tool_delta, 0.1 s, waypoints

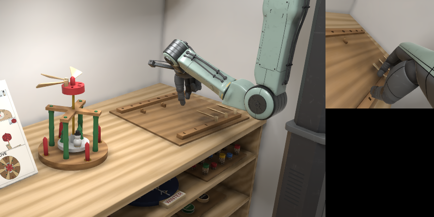R 126 581 1613, 10 99 13, 40 -16 90, 16, tips 20 32 148, 20 80 150, 8 53 90, -13 49 79. Base. Camera 726, 3 36 93, 100 -7 0

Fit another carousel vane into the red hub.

R467547532499496513501t500500500i500500500m500500500r500500500 B500500500
